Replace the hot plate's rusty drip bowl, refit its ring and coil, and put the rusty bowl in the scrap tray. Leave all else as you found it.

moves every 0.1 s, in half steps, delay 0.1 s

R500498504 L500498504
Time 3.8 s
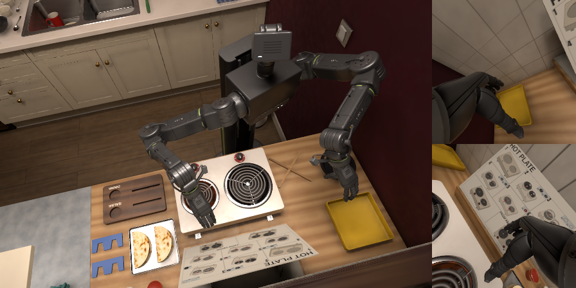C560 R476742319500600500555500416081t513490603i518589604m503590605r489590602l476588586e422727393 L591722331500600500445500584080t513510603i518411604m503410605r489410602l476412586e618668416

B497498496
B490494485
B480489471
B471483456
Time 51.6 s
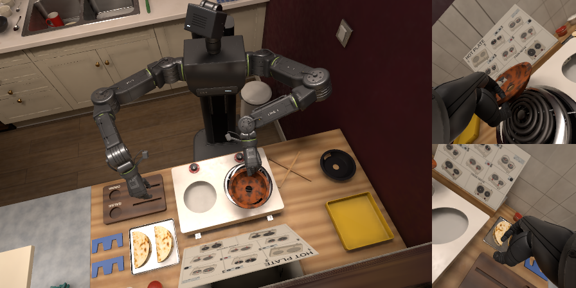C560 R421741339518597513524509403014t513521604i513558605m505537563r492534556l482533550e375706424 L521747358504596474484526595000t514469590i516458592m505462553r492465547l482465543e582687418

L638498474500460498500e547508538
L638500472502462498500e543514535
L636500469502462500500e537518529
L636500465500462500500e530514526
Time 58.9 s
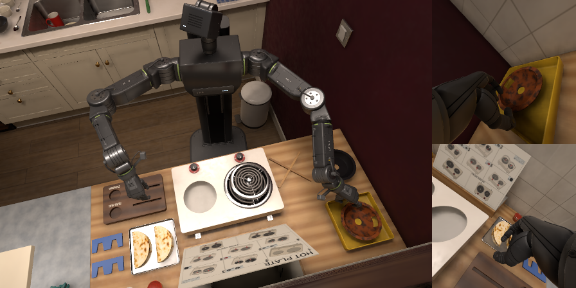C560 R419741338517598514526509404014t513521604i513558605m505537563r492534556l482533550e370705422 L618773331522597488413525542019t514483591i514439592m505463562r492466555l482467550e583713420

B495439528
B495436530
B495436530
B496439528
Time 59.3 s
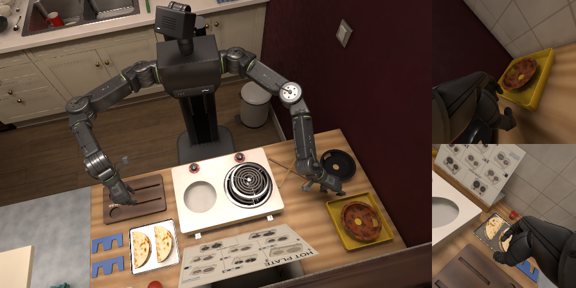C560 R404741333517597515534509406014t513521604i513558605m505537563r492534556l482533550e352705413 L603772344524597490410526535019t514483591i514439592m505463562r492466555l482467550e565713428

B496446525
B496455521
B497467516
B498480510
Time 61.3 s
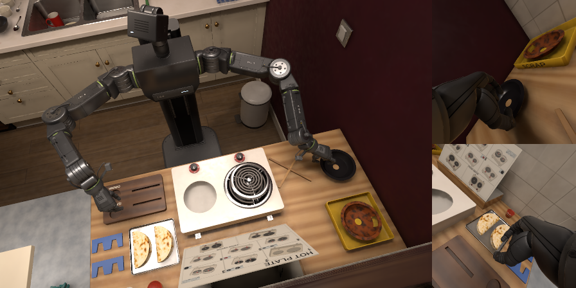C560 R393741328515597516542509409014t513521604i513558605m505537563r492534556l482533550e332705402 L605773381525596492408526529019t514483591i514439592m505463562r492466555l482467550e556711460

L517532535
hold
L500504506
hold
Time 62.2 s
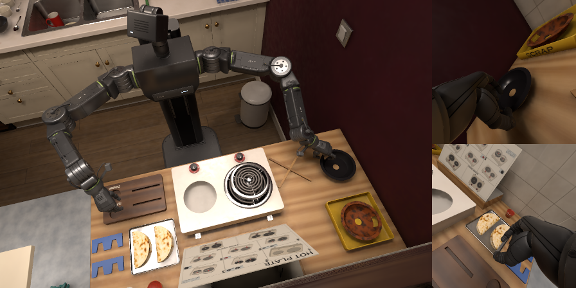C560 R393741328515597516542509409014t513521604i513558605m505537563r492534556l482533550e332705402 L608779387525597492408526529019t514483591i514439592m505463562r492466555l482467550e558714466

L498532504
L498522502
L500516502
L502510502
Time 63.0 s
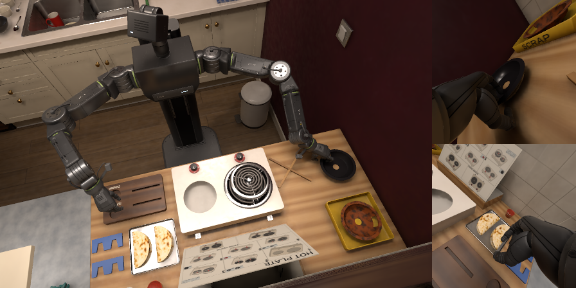C560 R393741328515597516542509409014t513521604i513558605m505537563r492534556l482533550e332705402 L609788388525597492408526529019t514483591i514439592m505463562r492466555l482467550e557717464

L504498500
hold
hold
hold
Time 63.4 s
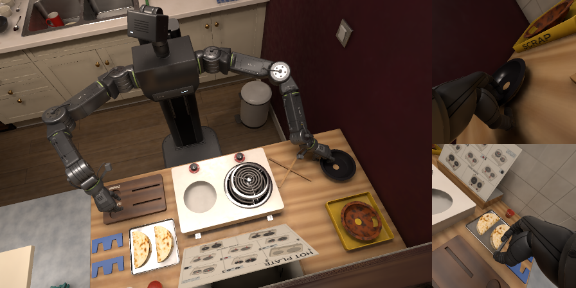C560 R393741328515597516542509409014t513521604i513558605m505537563r492534556l482533550e332705402 L610788388525597492408526529019t514483591i514439592m505463562r492466555l482467550e557717463

Lt501495500i501505500
hold
Li500505500
Lt500498500i500505500
Lt500499500i501505500
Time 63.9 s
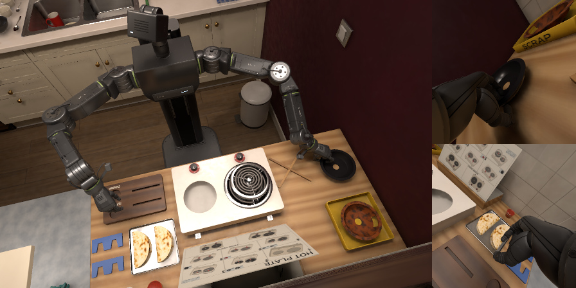C560 R393741328515597516542509409014t513521604i513558605m505537563r492534556l482533550e332705402 L610788388525597492408526529012t515478591i514444592m505463562r492466555l482467550e557717463

Lt500498500i501505500
Lt500497500i501505500
Lt500496500i500505500
Lt500496500i500505500
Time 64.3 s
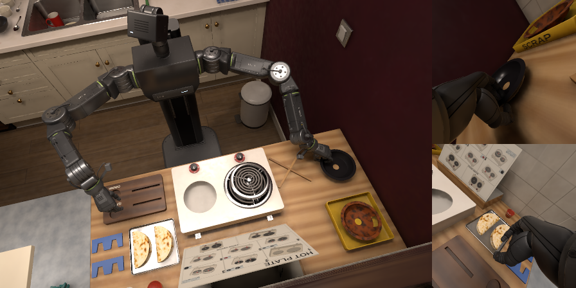C560 R393741328515597516542509409014t513521604i513558605m505537563r492534556l482533550e332705402 L610788388525597492408526529006t515476591i515450592m505463562r492466555l482467550e557717463

Lt500497500i500505500
Lt500497500i501505500
Lt500497499i501505499
Lt500496499
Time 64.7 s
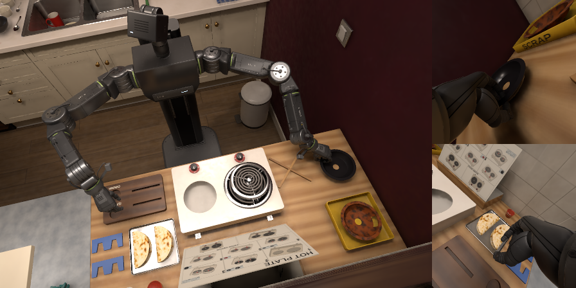C560 R393741328515597516542509409014t513521604i513558605m505537563r492534556l482533550e332705402 L610788388525597492408526529000t515472591i516455592m505463562r492466555l482467550e557717463

Lt500496500
Lt500501500
Lt501496498i501505497m500500499r500500499l500500499
L498494502t501492495i502509494m500500497r500500497l500500498
L498488502t501488493i502511492
L498474502m500500497l501500498
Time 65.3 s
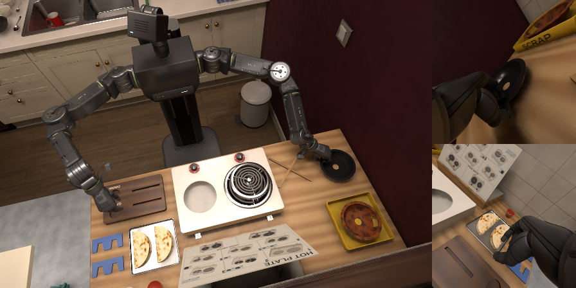C560 R393741328515597516542509409014t513521604i513558605m505537563r492534556l482533550e332705402 L610788388525597492408526529000t515470590i516458591m505463560r492466553l482467549e557717463

L498456502t502487493i503512492m500500497r500500498l501500498
L500436502r499500498
L500418502m500500497r499500498l500500498
L498406502i503512491r500500498l500500498
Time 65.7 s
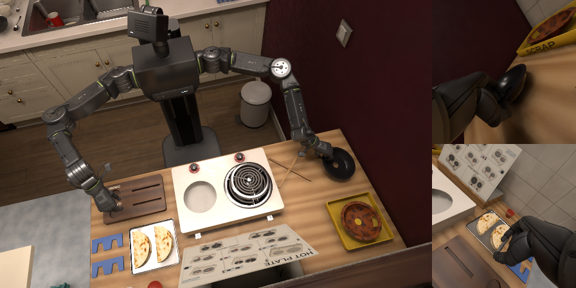C560 R393741328515597516542509409014t513521604i513558605m505537563r492534556l482533550e332705402 L610781388525597492408526529000t514469590i516458592m505463557r492466551l483467547e558715466

L498400502e503468518
L498398502m500500498r500499498l500500498
L498398502
L484402499500504500500
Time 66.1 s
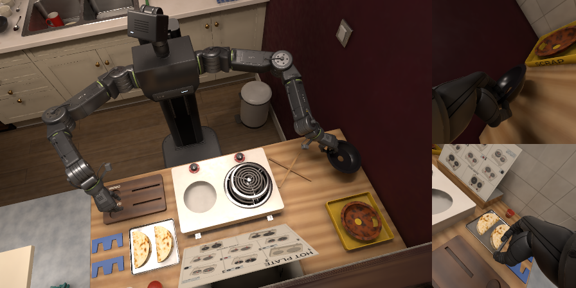C560 R393741328515597516542509409014t513521604i513558605m505537563r492534556l482533550e332705402 L610766388525597492408526529000t514469590i516458592m505463555r492466549l482467545e559710470

L461406493500512500500m500499498r500499499l500499499
L431426488500522500500
L400452480500534500500
L380478478500540500500
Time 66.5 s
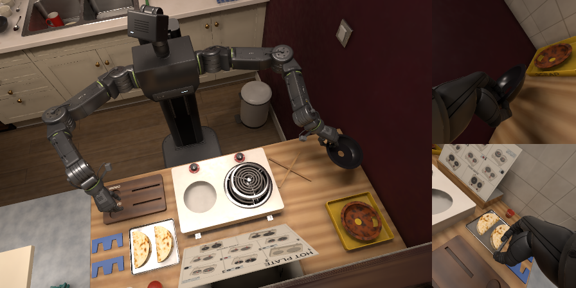C560 R393741328515597516542509409014t513521604i513558605m505537563r492534556l482533550e332705402 L605750387524597491410526534000t514469590i516458592m506462553r492465548l482466543e559707475

L369492475500544500500e501498518
L367498473500546500500e501496510
L365498473500546502500e500496504
L365500473500546502500e500496496
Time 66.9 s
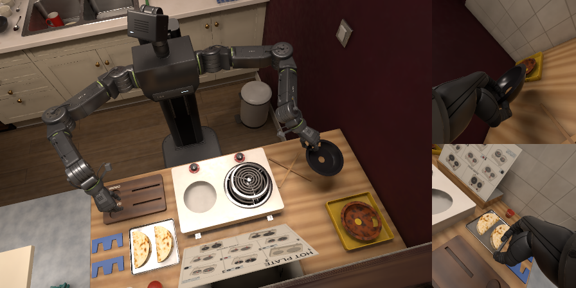C560 R393741328515597516542509409014t513521604i513558605m505537563r492534556l482533550e332705402 L584747382522596485421526555000t514469590i516458592m506462552r492464548l482466543e560707479

L363500473500546502500e499496488
L365500473500546502500e496488478
L365500471500546502500
L365500471500546502500
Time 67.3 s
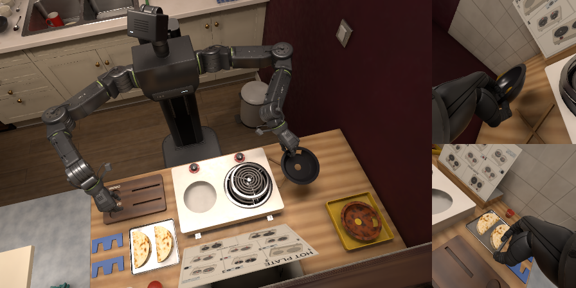C560 R393741328515597516542509409014t513521604i513558605m505537563r492534556l482533550e332705402 L561747377517597480439526575000t514469590i516458592m506462552r492464548l482466543e560706477

L363500471498548502500
L365500473498548502500
L365500473500548500500e488484449
L365500473500546500500e483482439
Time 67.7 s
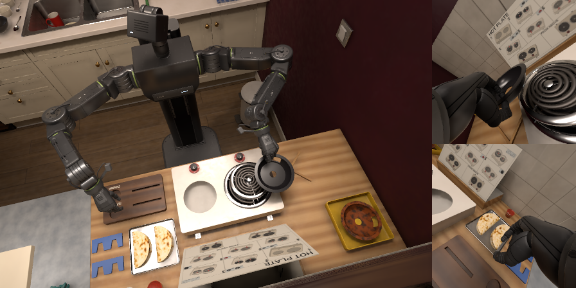C560 R393741328515597516542509409014t513521604i513558605m505537563r492534556l482533550e332705402 L538747372511597476461526588000t514469590i516458592m506462552r492464548l482466543e558704471

L365500473500546502500e479478436
L365500473500546502500
L365500473500546502500
L365500473498546502500
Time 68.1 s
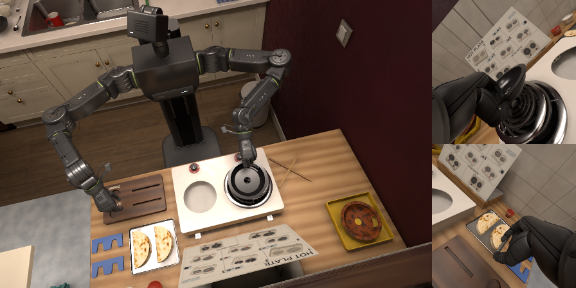C560 R393741328515597516542509409014t513521604i513558605m505537563r492534556l482533550e332705402 L512747366504597475489526596000t514469590i516458592m506462552r492464548l482466543e555701461

L365500473498546502500e461488423
L367502473500546502500e457484423
L369504473500546502500e451486422
L384516476500540502500e452496428
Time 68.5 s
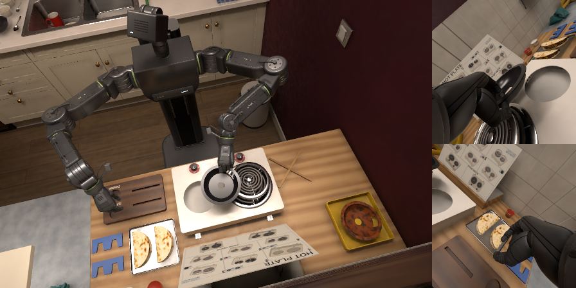C560 R393741328515597516542509409014t513521604i513558605m505537563r492534556l482533550e332705402 L489747361497597475515525596000t514469590i516458592m506462552r492464548l482466543e549698449

L404536482498534502500e459516437
L435558489498522502500e470530452
L465574495498514502500
L488566499
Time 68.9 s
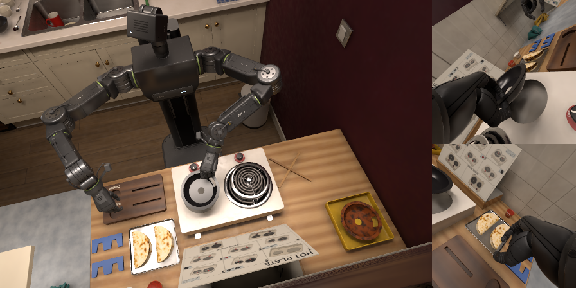C560 R393741327515597516542509409014t513521604i513558605m505537563r492534556l482533550e332705402 L474754358492597476532525591000t514469590i516458592m506462552r492464548l482466543e542699438

L496542502
hold
hold
hold
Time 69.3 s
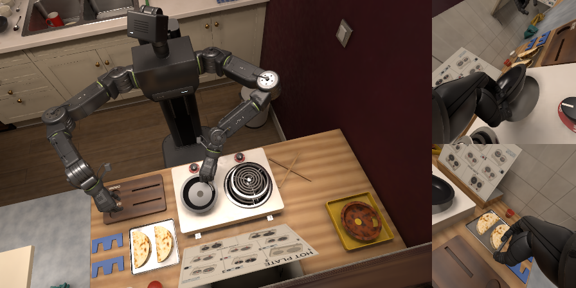C560 R393741328515597516542509409014t513521604i513558605m505537563r492534556l482533550e332705402 L473761358491597476534526590000t514469590i516458592m506462552r492464548l482466543e541704436

hold
L500510506
L501520508
L501530510
L499532508
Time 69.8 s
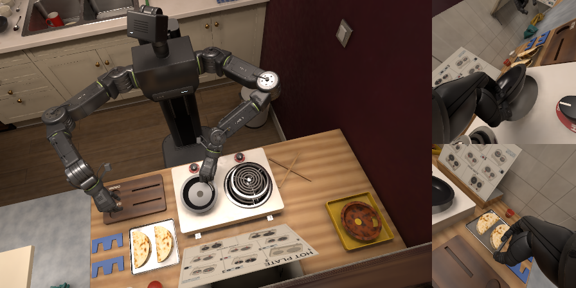C560 R393741328515597516542509409014t513521604i513558605m505537563r492534556l482533550e332705402 L473762358491597476534526590000t514469590i516458592m506462552r492464548l482466543e542706436

L499534506
L500534504
L500530504
L500526504
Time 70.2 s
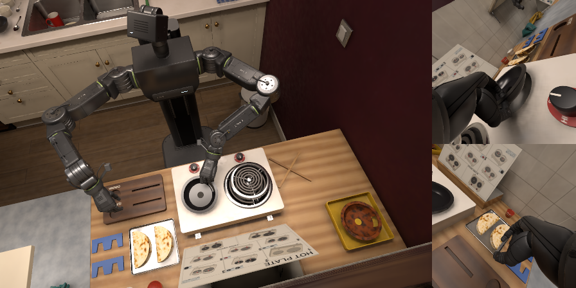C560 R393741328515597516542509409014t513521604i513558605m505537563r492534556l482533550e332705402 L472768359491597476534526590000t514469590i516458592m506462552r492464548l482466543e542710435

L500518502
L502514502
L502510502
L500510504
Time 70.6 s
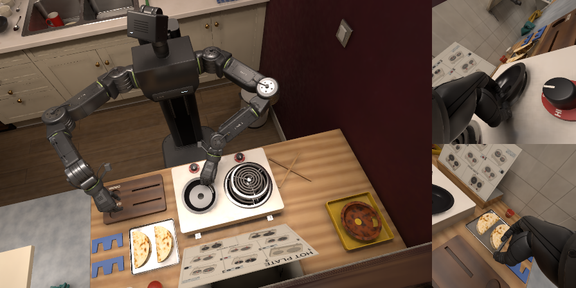C560 R393741328515597516542509409014t513521604i513558605m505537563r492534556l482533550e332705402 L472772359491597476534526590000t514469590i516458592m506462552r492464548l482466543e541713435

hold
L500502502
hold
hold
hold
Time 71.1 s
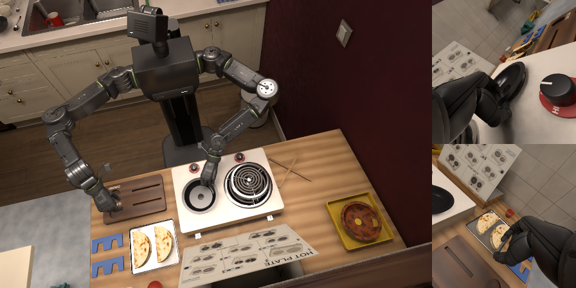C560 R393741328515597516542509409014t513521604i513558605m505537563r492534556l482533550e332705402 L472774359491597476534526590000t514469590i516458592m506462552r492464548l482466543e541714435

L500498504t502491496i502509493r500499499l500499500
L502498506t501497499i501503498r500500499
Lt500501500i500499500r500501500l500501500
L502498506t500502500r500501501l500501500
Lt500503500i500498501
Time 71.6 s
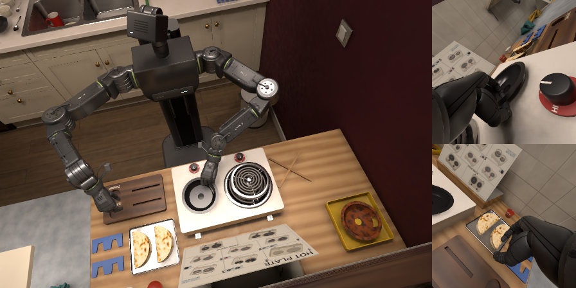C560 R393741328515597516542509409014t513521604i513558605m505537563r492534556l482533550e332705402 L473774359491597476534526590000t515470590i516457592m506462552r492465547l482466543e542714435

L500498506t500503500i499498501
L502498506t500506500i499493500m500500502r500500501l500500501
L502498506t499510501i498486499m500501505r500501503l501501503
L502498506t499513500i498483499m500502506e500492498
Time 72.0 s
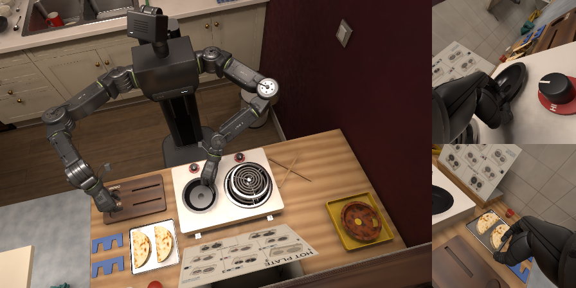C560 R393741328515597516542509409014t513521604i513558605m505537563r492534556l482533550e332705402 L473774360491597476534526590004t514475591i515453593m506462553r492465548l481466544e542714435

L500496506t499511499m500501506l501501505
L500488506t499509499m500500505r500502503
L500480504t499506499r500501503
L500462502t500501500r500500502
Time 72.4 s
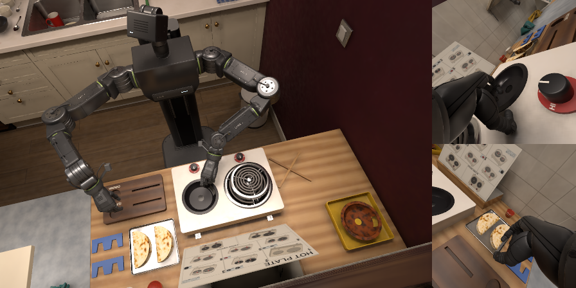C560 R393741328515597516542509409014t513521604i513558605m505537563r492534556l482533550e332705402 L473773360491597476534526590024t513488590i514438592m506464561r492467552l482468549e542713436

L500446502t501497500m500500501r500500501l500500501
L500432502t502494500r500500501
L502428502i500501500
L502446502t500497500
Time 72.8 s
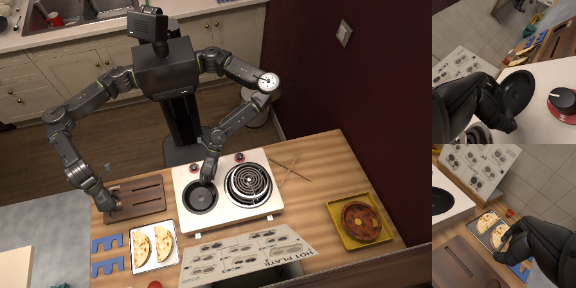C560 R393741328515597516542509409014t513521604i513558605m505537563r492534556l482533550e332705402 L473763360491596475534526590022t514485590i514438592m506464562r492467554l482468550e543708437

Lr500499501
hold
L500498502
hold
hold
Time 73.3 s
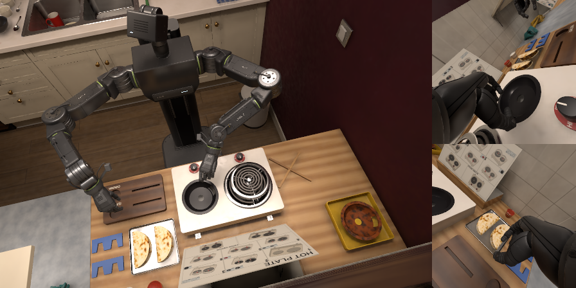C560 R393741328515597516542509409014t513521604i513558605m505537563r492534556l482533550e332705402 L473758360491597476534526590019t514483590i514439592m506464562r492466555l482468550e543704437

Lt500502503i499497504
Lt500508510i498488511
Lt502519513i499479512
Lt501523510i500477507
Lt499518504
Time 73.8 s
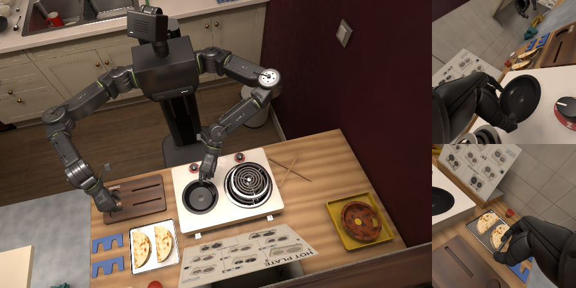C560 R393741328515597516542509409014t513521604i513558605m505537563r492534556l482533550e332705402 L473758360491597476534526590040t515496602i512421604m506464562r492466555l482468550e543704437

hold
Lt498504499
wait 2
L510502501518498495500
L518506500535496489500e470446478
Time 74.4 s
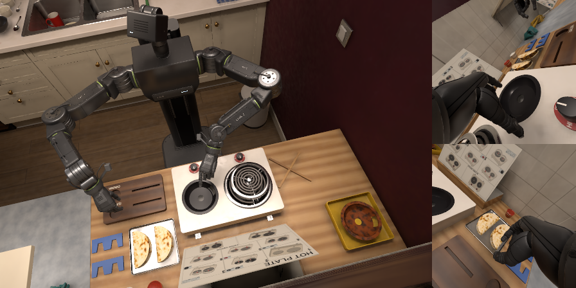C560 R393741328515597516542509409014t513521604i513558605m505537563r492534556l482533550e332705402 L473758360491597476534526590060t513510603i512411604m506464562r492466555l482468550e543704437

L524506498547494484500
L524504498551494482500
L526504498551496482500
L524508500551496482500
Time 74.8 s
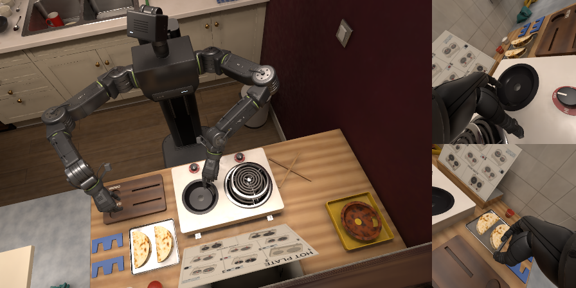C560 R393741328515597516542509409014t513521604i513558605m505537563r492534556l482533550e332705402 L477760360499600498532502595060t513510603i512411604m506464562r492466555l482468550e537695434

L524518500547496484500
L520528502541496487500
L514538503527498492500
L508544503
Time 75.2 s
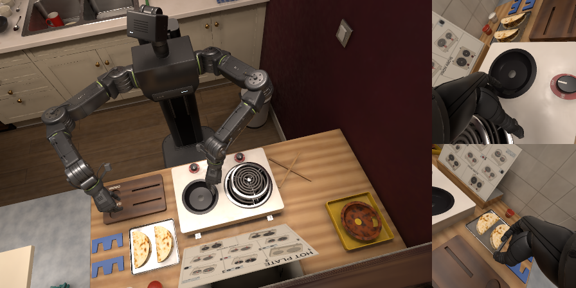C560 R393741327515597516542509409014t513521604i513558605m505537563r492534556l482533550e332705402 L481764361509595529528469591060t513510603i512411604m506464562r492466555l482468550e530695427

L504544506
L504538506
L504530506e496510494
L504524504
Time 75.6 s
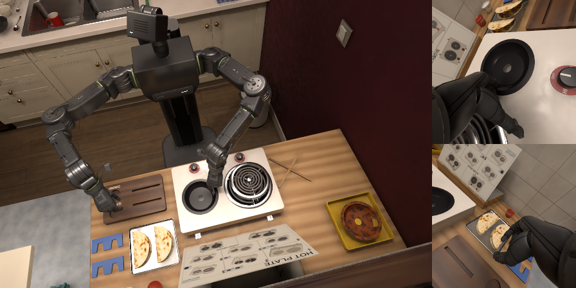C560 R393741328515597516542509409014t513521604i513558605m505537563r492534556l482533550e332705402 L482771361510594533528466590060t513510603i512411604m506464562r492466555l482468550e529699425

L504516500
L506510496
L507504487
L508500481
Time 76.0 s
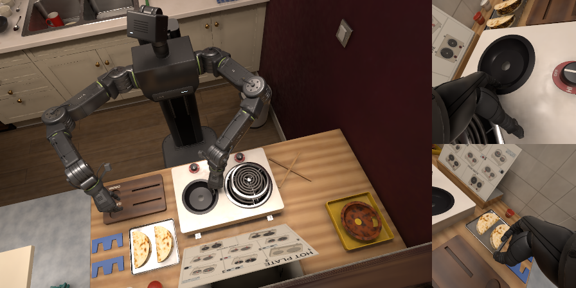C560 R393741328515597516542509409014t513521604i513558605m505537563r492534556l482533550e332705402 L483774361510594533528466590060t513510603i512411604m506464562r492466555l482468550e528700424

L510498471
L507500465
L505500459
L500500458
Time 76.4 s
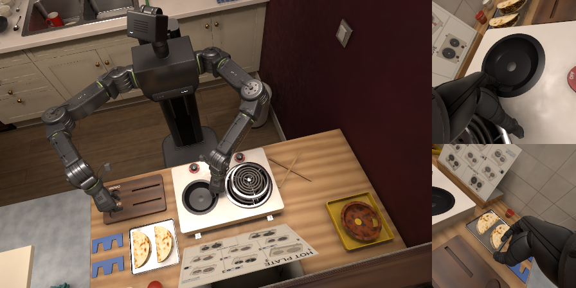C560 R393741328515597516542509409014t513521604i513558605m505537563r492534556l482533550e332705402 L484774355510594533528466590060t513510603i513412604m506464562r492466555l482468550e526702423

L493498458i500499500
L489498461i500498499
L483498463
L477498466
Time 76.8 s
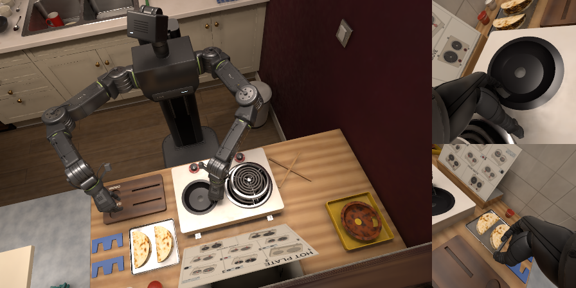C560 R393741327515597516542509409014t513521604i513558605m505537563r492534556l482533550e332705402 L483774348510594533528466590059t513510603i513413604m506464562r492466555l482468550e521705419

L471498470
L468500473
L466500477
L464498481i500495498
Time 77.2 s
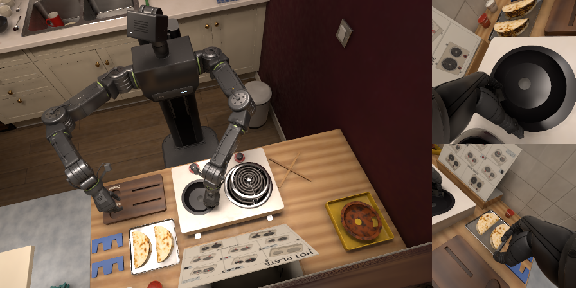C560 R393741327515597516542509409014t513521604i513558605m505537563r492534556l482533550e332705402 L478774342510594533528466590058t513510603i513415605m506464562r492466555l482468550e514707415

L463498487e454504482
L463498493i501494498
L472498496
L482498500
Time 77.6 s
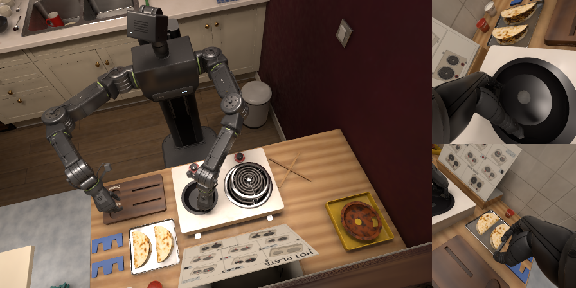C560 R393741327515597516542509409014t513521604i513558605m505537563r492534556l482533550e332705402 L471774339510594533528466590060t513510603i513412604m506464562r492466555l482468550e506708412

L492500503
hold
L504498504
L510498505
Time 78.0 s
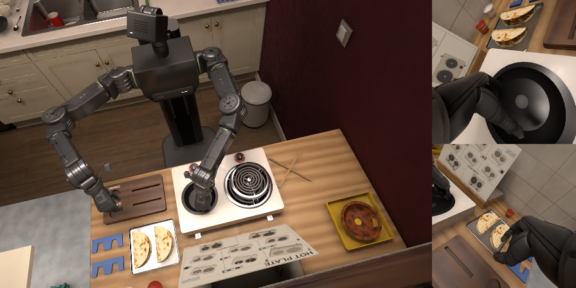C560 R393741327515597516542509409014t513521604i513558605m505537563r492534556l482533550e332705402 L470774339510594532528466590061t513510603i513409603m506464562r492466555l482468550e505708412

L514496505i500501500
L514492505
L510482505
L507474507
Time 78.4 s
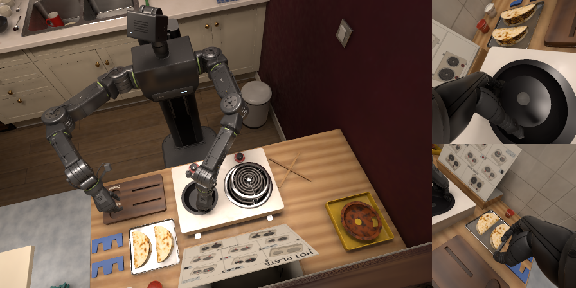C560 R393741327515597516542509409014t513521604i513558605m505537563r492534556l482533550e332705402 L471774339510594532528466590060t513510603i513412604m506464562r492466555l482468550e506708412

L503466508
L501460510
L499446514
L498432522
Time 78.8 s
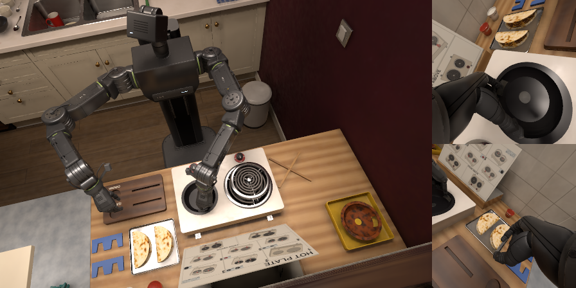C560 R393741327515597516542509409014t513521604i513558605m505537563r492534556l482533550e332705402 L472768340510594532528466590059t513510603i513414605m506464562r492466555l482468550e508705413

L498422526
L498424526e511454513
L500446518
L499472512
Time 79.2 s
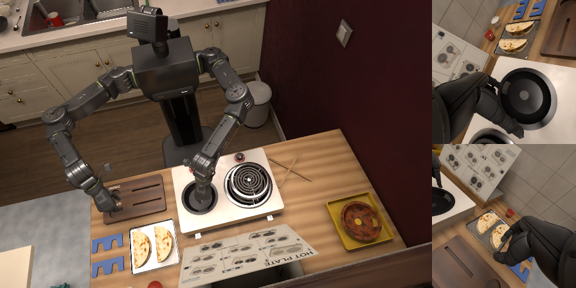C560 R393741328515597516542509409014t513521604i513558605m505537563r492534556l482533550e332705402 L471757343510594532528467590059t513510603i513414605m506464562r492466555l482468550e511698415

hold
hold
L502498502
R508498505 L506496503500498500500t500498501i500503501
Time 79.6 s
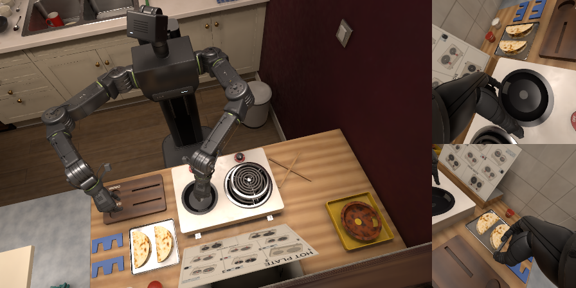C560 R393741327515597516542509409014t513521604i513558605m505537563r492534556l482533550e332705402 L471753344510594532528466590059t513510603i513414605m506464562r492466555l482468550e511695416

R542500517500502500500 L527480512498494502500t500492501i500509500
R583504527500504500500 L554464522494488504500t500488501i500512500
R615506537500506500500 L591466533493482509500t500488501i500510500
R626506540500506500500 L618480542491476513500i500510500e600486564
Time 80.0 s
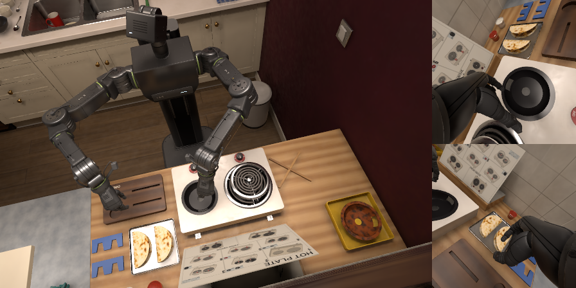C560 R401742330516597516540509409014t513521604i513558605m505537563r492534556l482533550e334705401 L476750346507595531524468592044t513501606i513425605m506464562r492466555l482468550e515694418

R628506540500506500500 L632492547489472513500t499494499i499512500
R624506538498506500500e567484462 L635498549489470513500t499491499i499510499
R622506538498508500500e571486464 L635498549489470513500t500491500i500510500
R622506538e577484465 L635498549489472513500t500490500i500505500
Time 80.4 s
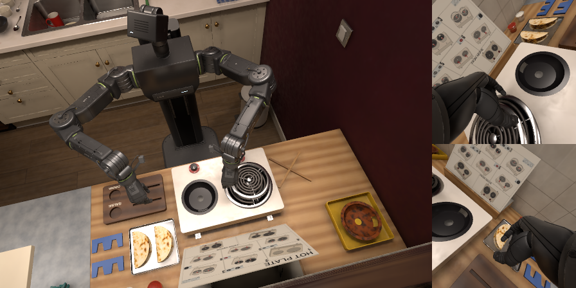C560 R423743336516598516537509407014t513521604i513558605m505537563r492534556l482533550e343704395 L498749353495597525511476596028t512491605i512437605m506464562r492466555l482468550e533692431

R624508540500506498500e584488467 L635498549487472511500t500490500i500504500
R624508538500506498500 L633500549487472511500t500498499i500504499
R622506538500508498500 L633500549487470509500t501492498i501512497m500500498r500500499l500499499
R622506538500508500500 L628502547487472509500t500497500i500501500m499500500r499500500l500499500e547524584
